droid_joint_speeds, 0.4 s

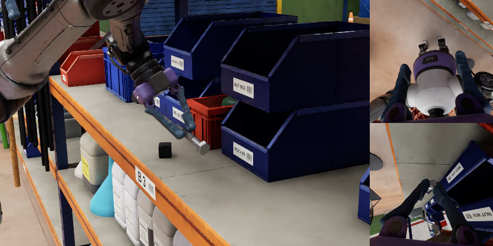R joints 20 128 -25 138 -96 85 -8, 262 -533 91, -3 -59 -81, 69 -60 40, 10. L joints 143 4 -91 83 -38 98 -97, 304 -48 316, 0 0 -100, 0 -100 0, 100. Torso joints 289. Camera -739 -949 405, 89 37 -27, 38 -93 -2

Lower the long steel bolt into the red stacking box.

[0.18, -0.08, 0.28, -0.11, 0.18, -0.05, 0.82, 1.00, 0.00, 0.00, 0.00, 0.00, 0.00, 0.00, 0.00, 0.00, 0.000]
